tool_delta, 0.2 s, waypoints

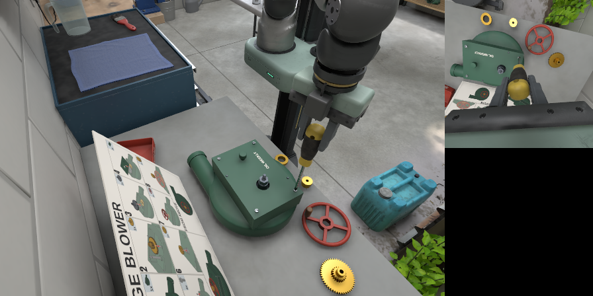R 163 340 330, -1 100 -1, 72 0 -69, 32. Camera 629, -1 74 67, 100 2 0

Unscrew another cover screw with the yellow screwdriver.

R500500497500500500490
